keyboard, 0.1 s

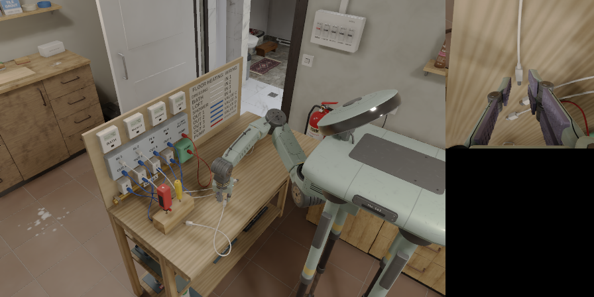R 17 1058 987, 5 97 26, -98 0 19, 27. Base. Camera 1919, 1 62 79, 100 -1 0

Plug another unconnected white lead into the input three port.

> f4
